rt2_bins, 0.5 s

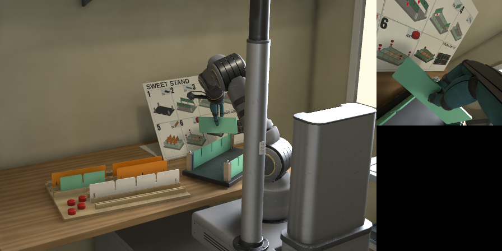R 546 -162 1001, -2 -7 -100, 63 -77 4, 0, tips 13 32 104, 17 43 106, 4 43 105. Base. Camera -1020 942 1597, 81 -50 -30, -53 -85 0

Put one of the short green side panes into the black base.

0 116 54 123 124 130 83 255 128 128 128 128 128 128 128 128 128 128 128 128
